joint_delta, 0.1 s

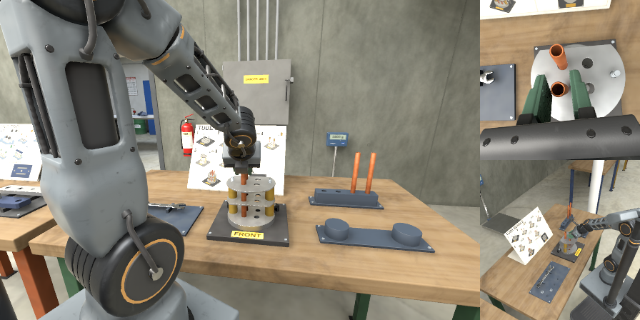R joints 5 -10 138 62 24 97, 447 37 192, 63 31 -71, 44 -90 0, 26. Torso joints 484. Base. Camera -77 -261 392, 83 49 -28, 50 -86 -1

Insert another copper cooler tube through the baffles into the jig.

R523454486406548591500 B500500500
